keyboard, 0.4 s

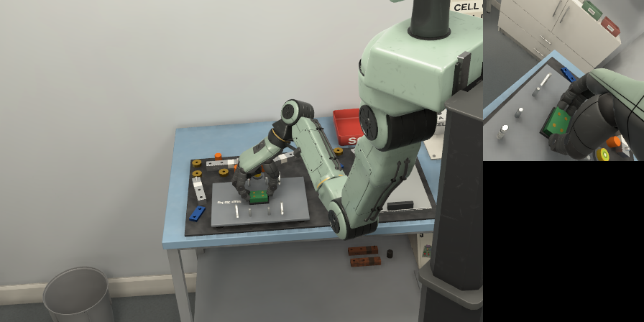R -49 1168 1489, 0 100 -2, -100 0 -7, 44, tips 19 25 148, 31 88 150, 8 87 149, -13 52 67. Base. Camera 1222, -5 58 81, 100 8 0

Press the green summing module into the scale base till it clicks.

> r5 x12 thumb -3 -33 9 index 2 19 4 middle 0 16 5
